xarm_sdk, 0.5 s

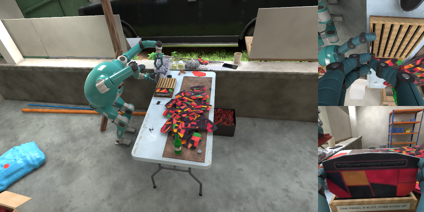R 499 174 107, 100 0 -2, 0 -100 1, 126, tips 0 -85 139, 12 83 140, -12 85 140. L 498 252 175, 1 -50 -86, 100 1 0, 0, tips 0 6 144, 12 -9 146, -12 -9 146. Base. Camera 1077 -1576 1312, -25 71 -66, 97 23 -11
right.set_servo_cartesian([498.6, 173.7, 107.4, 148.7, -88.6, 31.1])
right.set_gripper_position(850)
right.move_thumb(0.0, -84.7, 139.3)
right.move_index(11.5, 83.1, 140.5)
right.move_middle(-11.5, 84.7, 139.7)
left.set_servo_cartesian([497.7, 252.3, 174.8, 179.7, 30.2, 90.3])
left.set_gripper_position(0)
left.move_thumb(0.0, 5.8, 144.4)
left.move_index(11.5, -8.7, 146.0)
left.move_middle(-11.5, -8.8, 145.9)
base.move(0.0, 0.0, 0.0)

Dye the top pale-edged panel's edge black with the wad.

right.set_servo_cartesian([498.5, 173.8, 104.7, 154.2, -88.1, 26.2])
right.move_thumb(0.0, -60.7, 148.2)
right.move_index(11.5, 65.5, 147.6)
right.move_middle(-11.5, 62.7, 147.7)
left.set_servo_cartesian([498.2, 252.1, 175.0, 179.7, 30.2, 90.3])
left.set_gripper_position(4)
left.move_thumb(0.0, -17.1, 130.4)
left.move_index(11.5, 9.4, 136.9)
left.move_middle(-11.5, 9.3, 136.8)
base.move(-0.2, -0.1, 0.0)
